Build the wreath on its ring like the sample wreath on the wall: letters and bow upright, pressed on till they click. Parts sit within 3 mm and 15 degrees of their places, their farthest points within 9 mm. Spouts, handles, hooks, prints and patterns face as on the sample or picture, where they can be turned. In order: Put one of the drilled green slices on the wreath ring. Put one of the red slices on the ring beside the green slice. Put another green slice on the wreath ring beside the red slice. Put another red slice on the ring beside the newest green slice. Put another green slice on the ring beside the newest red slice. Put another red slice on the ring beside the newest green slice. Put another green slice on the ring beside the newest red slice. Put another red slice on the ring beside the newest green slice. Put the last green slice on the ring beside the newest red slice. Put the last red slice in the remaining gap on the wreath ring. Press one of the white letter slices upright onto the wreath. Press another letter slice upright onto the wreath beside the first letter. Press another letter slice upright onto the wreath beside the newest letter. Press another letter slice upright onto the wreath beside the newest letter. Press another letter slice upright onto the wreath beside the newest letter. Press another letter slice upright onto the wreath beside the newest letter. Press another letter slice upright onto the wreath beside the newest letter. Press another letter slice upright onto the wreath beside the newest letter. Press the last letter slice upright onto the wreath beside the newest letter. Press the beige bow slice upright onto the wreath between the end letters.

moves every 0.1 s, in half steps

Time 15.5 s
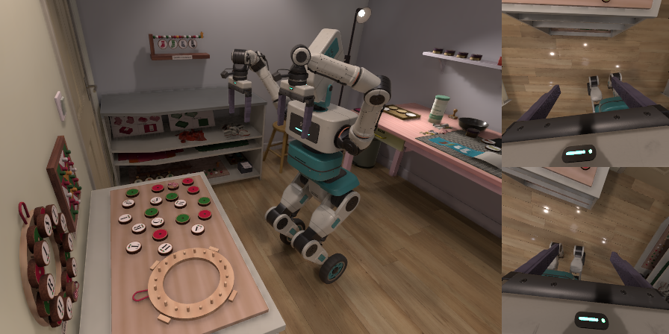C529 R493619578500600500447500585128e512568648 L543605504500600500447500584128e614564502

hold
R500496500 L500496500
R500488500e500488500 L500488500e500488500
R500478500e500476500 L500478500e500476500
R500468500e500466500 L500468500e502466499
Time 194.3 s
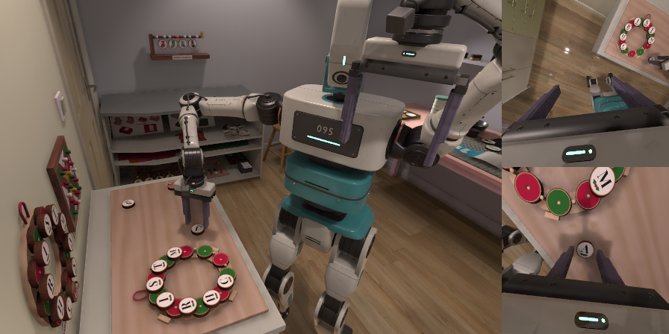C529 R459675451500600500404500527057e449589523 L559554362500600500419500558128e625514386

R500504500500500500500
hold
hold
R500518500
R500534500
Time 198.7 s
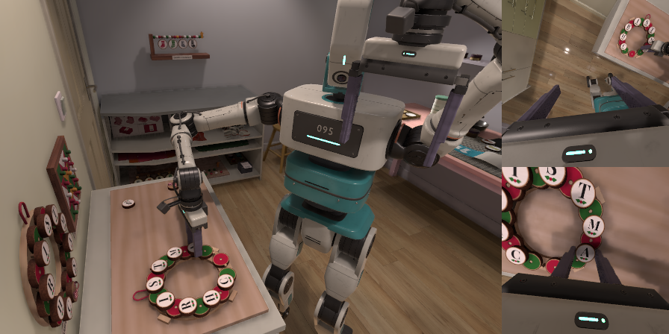C529 R461676422500600500451500587057e445598495 L559554362500600500419500558128e625514386

hold
hold
R500496500
R500480500
R496466502500498500500
R486464513500488500500
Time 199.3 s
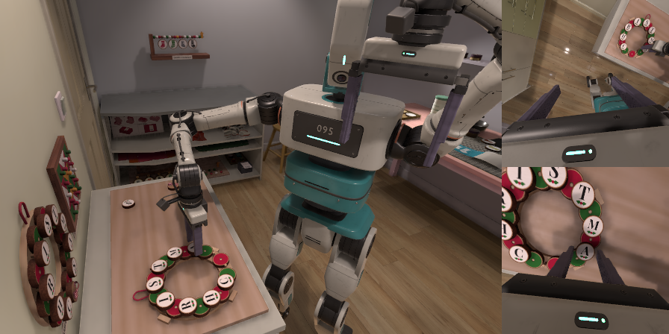C529 R461673422500600500451500587057e445597495 L559554362500600500419500558128e625514386

R472470526500476500500
R451480542500468500500e498474549
R437490554500464500500e501474561
R425496564500462500500e506480567
R419498569502460499500e509480564
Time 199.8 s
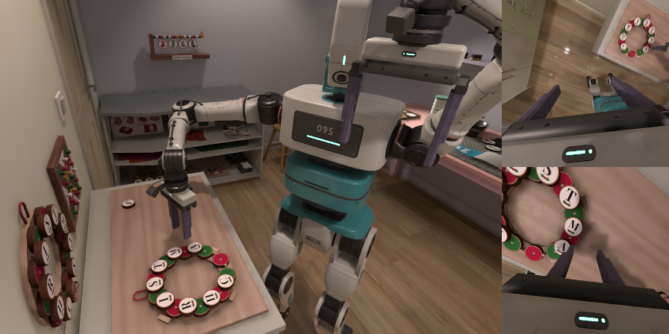C529 R447667434500600500428500569057e445591509 L559555362500600500419500558128e625514386

R415500570502460499500
R417500570500460500500
R417500570501460502500
R417500570501460502500
R417500570500460500500
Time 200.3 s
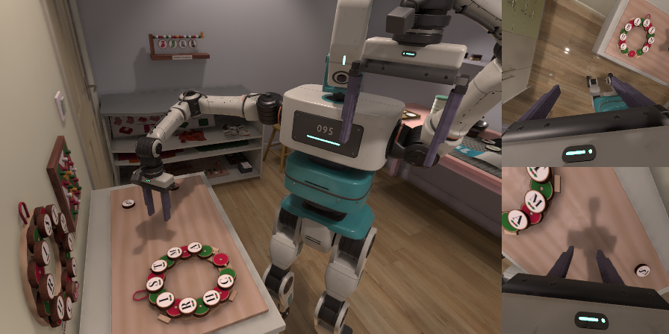C529 R424667453500600500407500538057e449587523 L559554362500600500419500558128e625514386

R417500570500460500500
R417500570501460502500
R417500570501460502500
R417504570501460502500
R419508569501460502500
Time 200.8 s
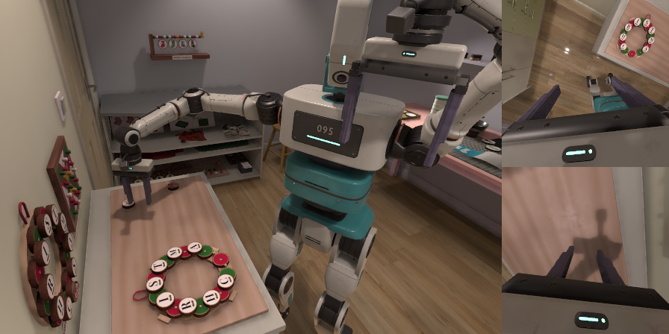C529 R402667473501600500400501501057e450586527 L559554362500600500419500558128e625514386

R426512561501460502500
R437518550501462502500
R453526538501466502500
R468528527501474502500
R480526515501484502500
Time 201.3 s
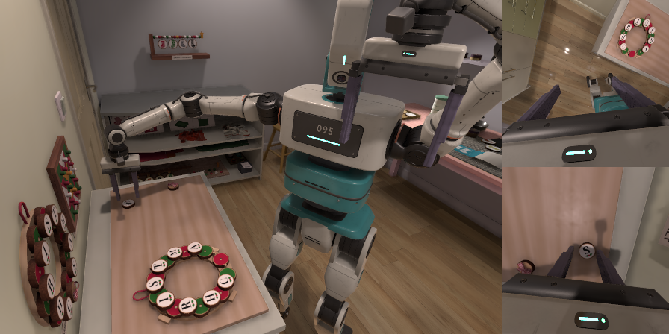C529 R386673485500600500405500470057e449589523 L559554362500600500419500558128e625514386

R490520507501492502500
R496512502
hold
R500500500500500500500
hold
hold
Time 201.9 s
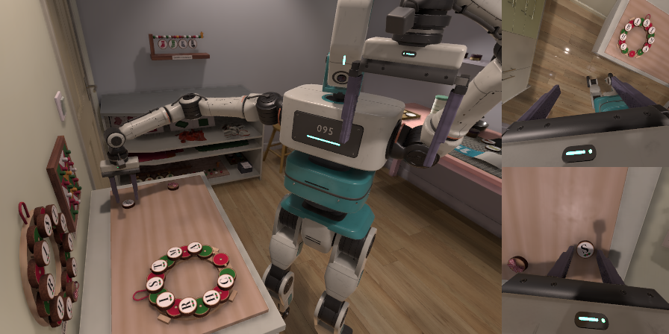C529 R385676486500600500406500466057e448590522 L559554362500600500419500558128e625514386

R500518500e501498497
R500532500e499502492
R500528500
R500516500500500500475
R500508500
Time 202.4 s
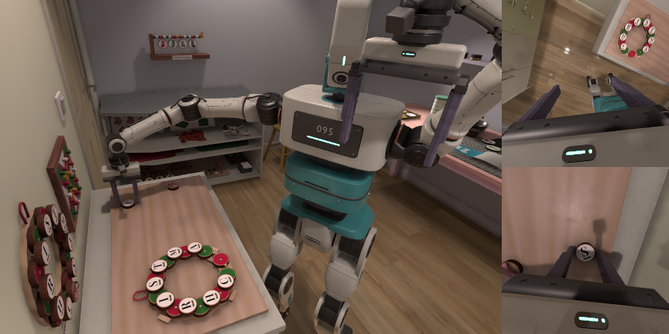C529 R385681486500600500406500466057e448591520 L559554362500600500419500558128e625514386

hold
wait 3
R500500500500500500490
R500500500500500500490
R500496500500500500490
R500482500
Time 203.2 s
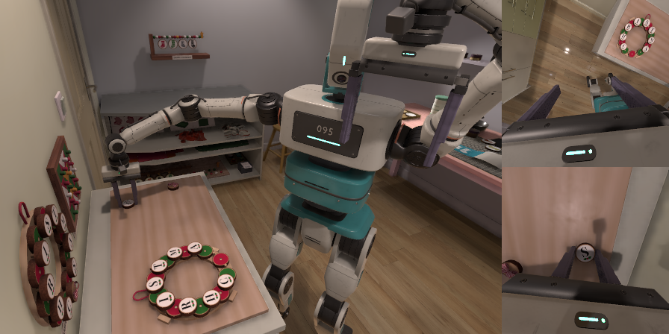C529 R385681486500600500406500466048e448591520 L559555362500600500419500558128e625514386

R504464498500502500500
R515446489500516500500
R531440477500530500500
R552454459499542498500
R570474447499548498500
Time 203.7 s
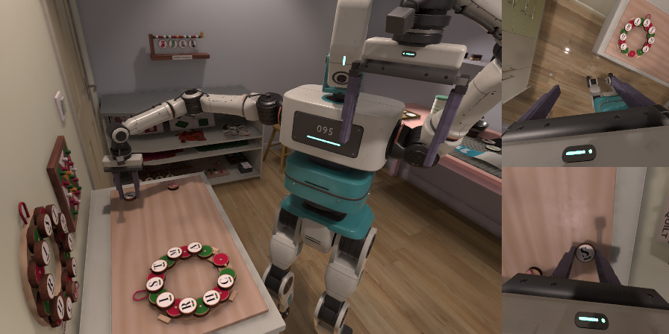C529 R392669481499600500401499486048e450586527 L559554362500600500419500558128e625514386

R581488440499552498500
R588496437499554498500
R591500433499552498500
R591500433499552498500
R589500434499554498500
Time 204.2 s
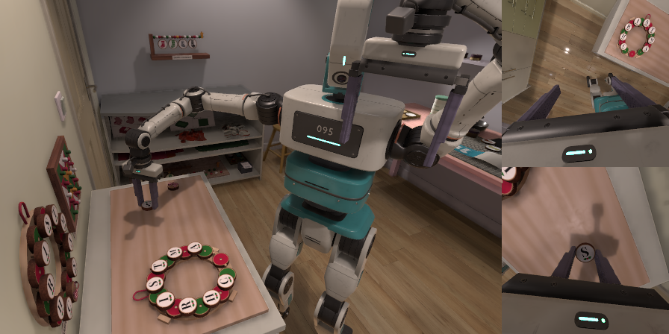C529 R415667464499600500406499534048e451585529 L559555362500600500419500558128e625514386

R588502432499554498500
R588502432499552498500e486504469
R591500433499552498500
R589498434499554498500
R589500434499554498500
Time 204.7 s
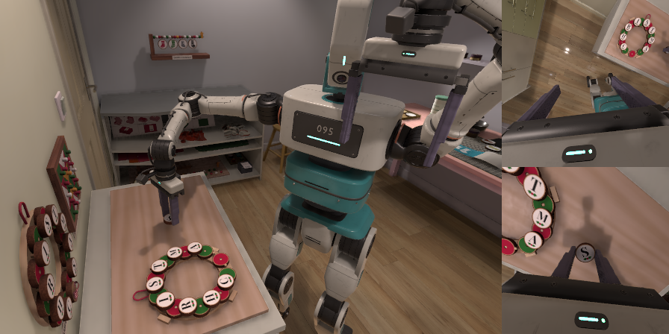C529 R437667448499600500430499571048e447588520 L559554362500600500419500558128e625514386

R588500432499552498500
R589500434500552500500
R589502434500554500500
R587504435499554498500
R579506441499552498500
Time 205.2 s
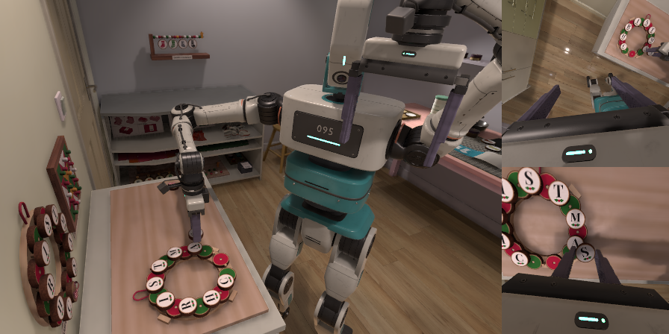C529 R462667429499600501472499596048e445594500 L559554362500600500419500558128e625514386

R568508450498552501500e503516433
R549512463498544501500
R534516474499534498500
R520518487499522498500
R510518493500512500500
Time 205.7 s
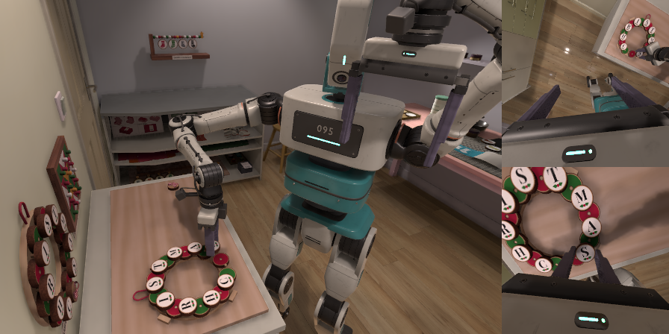C529 R476671419500600500513500599048e446599487 L559555362500600500419500558128e625514386

R503514497
R500510500
R500506500
hold
hold
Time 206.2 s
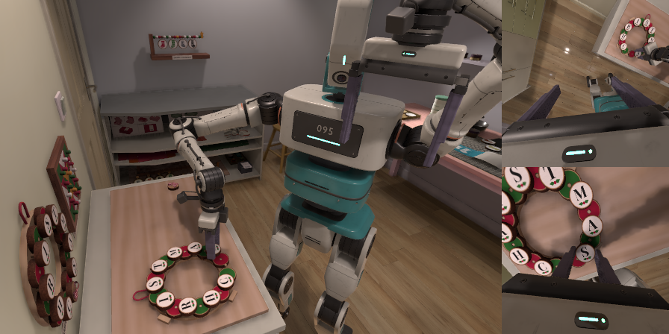C529 R477673418500600500515500599048e446600486 L559554362500600500419500558128e625514386

R500506500
R500512500
R501514502
R501512502
R501514502
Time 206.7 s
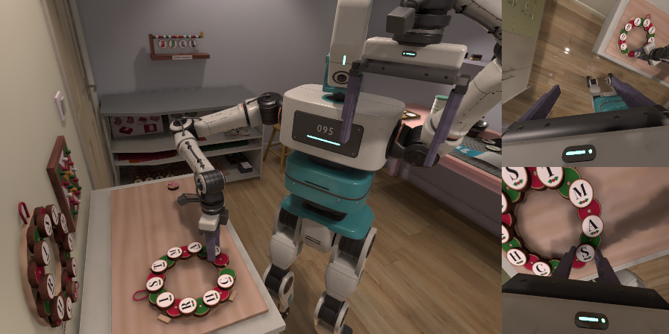C529 R477676418500600500515500599048e447601486 L559554362500600500419500558128e625514386

R502520504500500500500
hold
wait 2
R501510502
R500504500500500500510
R500502500
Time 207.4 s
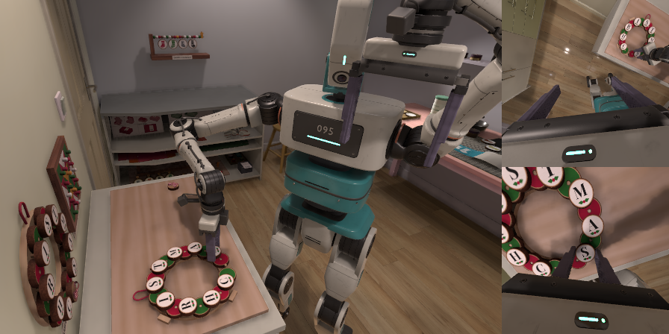C529 R477676418500600500515500599048e447601486 L559555362500600500419500558128e625514386

hold
hold
R500496500
R500480500
R499464503500498500500
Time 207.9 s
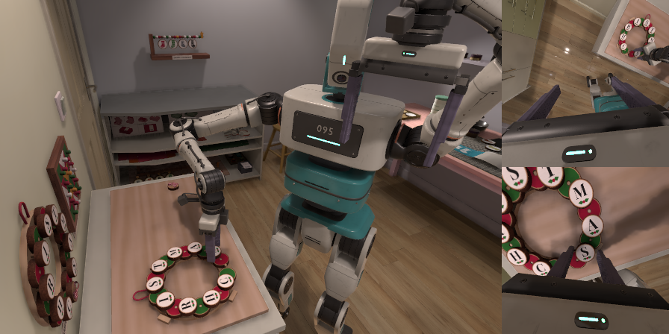C529 R477674418499600500515500599058e446601486 L559554362500600500419500558128e625514386

R492464517500482500500
R480470535500466500500
R467480558500452500500
R457488576502444499500
R452496589502442499500
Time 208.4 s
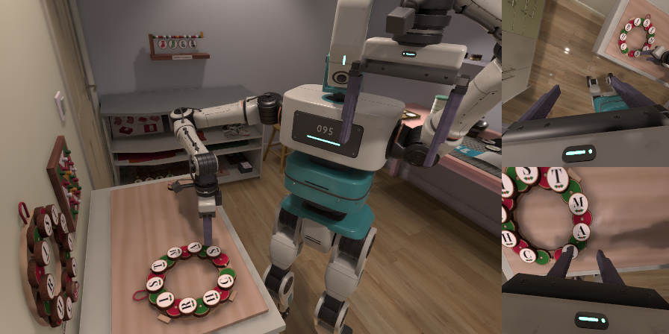C529 R470667430500600500481500598058e445595501 L559554362500600500419500558128e625514386

R448498595500442500500
R448500600500440500500
R448500600502440499500
R447500598502440499500
R447500598501440502500
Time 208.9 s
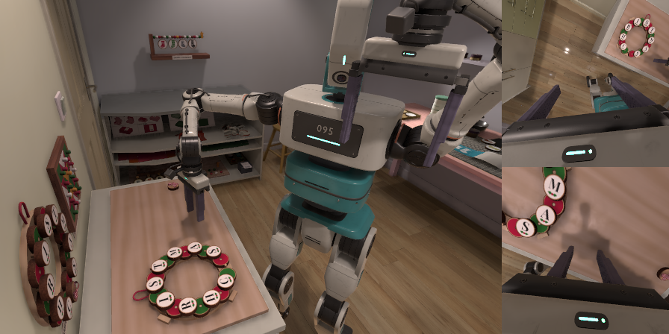C529 R456667457500600499432501573058e452585531 L559554362500600500419500558128e625514386

R448502600501440502500
R447500598502440499500
R447500598502440499500e553468564
R447500598501440502500e553474555
R447500598501440502500
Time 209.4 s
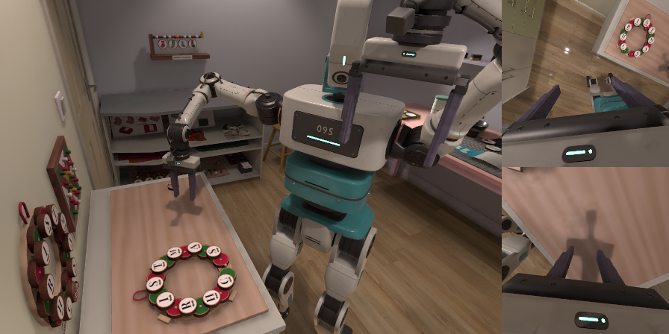C529 R442667484500600499403500526058e466575551 L559554362500600500419500558128e625514386

R448500600500438500500
R445504599500438500500
R446506596501440502500
R453512586501440502500e522494514
R461518574501442502500e513502510
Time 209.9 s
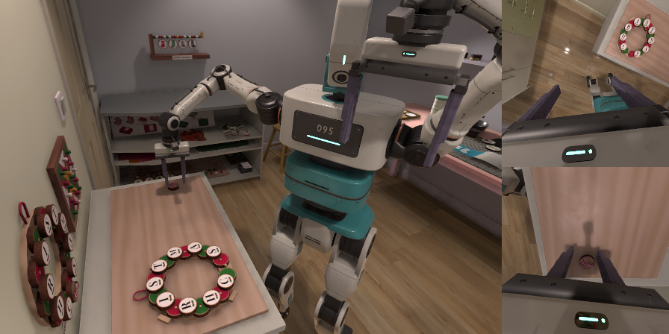C529 R428669510501600499405500470058e476570558 L559555362500600500419500558128e625514386

R470526555501450502500e503504503
R478528540503460501500e497504499
R488526523503474501500
R493520510501486502500
R497512503
